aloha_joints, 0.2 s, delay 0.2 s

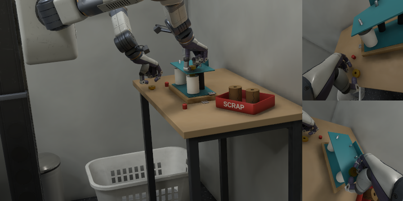R joints 106 31 -127 106 -118 31 -126, 549 -54 115, 0 0 -100, 76 65 0, 19, tips 17 23 106, 17 70 108, 6 44 74, -10 41 66, -22 39 59. L joints 87 39 -124 127 34 -86 131, 438 177 26, 0 0 -100, -89 -47 0, 22, tips 16 -21 106, 17 -72 108, 6 -44 74, -10 -40 66, -21 -39 60. Torso joints 697. Base. Camera -4 -1795 540, 21 94 -28, 97 -24 -8
[1.515, 0.676, -2.167, 2.212, 0.588, -1.506, 2.286, 0.23, 0.016, -0.021, 0.106, 0.017, -0.072, 0.108, 0.006, -0.044, 0.074, -0.010, -0.040, 0.066, -0.021, -0.039, 0.060, 1.857, 0.535, -2.211, 1.855, -2.055, 0.536, -2.196, 0.20, 0.017, 0.023, 0.106, 0.017, 0.070, 0.108, 0.006, 0.044, 0.074, -0.010, 0.041, 0.066, -0.022, 0.039, 0.059, 0.697, 0.000, 0.000, 0.000]

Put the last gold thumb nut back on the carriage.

[1.515, 0.676, -2.167, 2.213, 0.588, -1.506, 2.286, 0.23, 0.016, -0.021, 0.106, 0.017, -0.072, 0.108, 0.006, -0.044, 0.075, -0.010, -0.040, 0.066, -0.021, -0.039, 0.060, 1.843, 0.538, -2.191, 1.866, -2.102, 0.583, -2.119, 0.12, 0.018, 0.028, 0.106, 0.017, 0.064, 0.108, 0.006, 0.044, 0.074, -0.010, 0.041, 0.065, -0.021, 0.039, 0.059, 0.697, 0.000, 0.000, 0.000]
